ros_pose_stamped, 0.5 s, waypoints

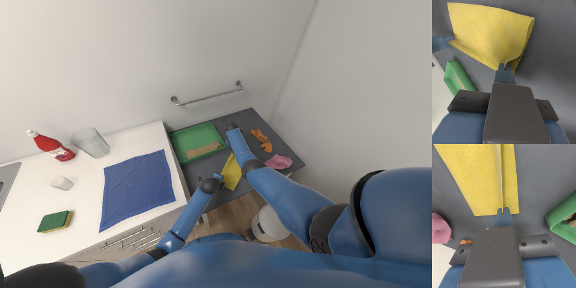R 620 -236 804, -13 -17 -98, 59 78 -21, 2. L 453 -101 804, 45 -35 -82, -65 50 -57, 2. Base. Head -10 52. Camera 104 -13 1611, 60 -11 -79, -17 -98 0
right_pose: {position: {x: 0.6196, y: -0.2365, z: 0.8045}, orientation: {x: -0.319, y: -0.942, z: 0.102, w: 0.033}}
right_gripper: {position: 0.0019}
left_pose: {position: {x: 0.4526, y: -0.1011, z: 0.8039}, orientation: {x: -0.420, y: 0.857, z: -0.268, w: 0.133}}
left_gripper: {position: 0.0020}
base: {forward: 0.0000, left: 0.0000, turn_left: 0.000}
head: {pan: -0.176, tilt: 0.909}

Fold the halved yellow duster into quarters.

right_pose: {position: {x: 0.6196, y: -0.2365, z: 0.8045}, orientation: {x: -0.319, y: -0.942, z: 0.098, w: 0.033}}
right_gripper: {position: 0.0159}
left_pose: {position: {x: 0.4527, y: -0.1007, z: 0.8045}, orientation: {x: -0.420, y: 0.857, z: -0.268, w: 0.133}}
left_gripper: {position: 0.0160}
base: {forward: 0.0001, left: 0.0000, turn_left: 0.000}
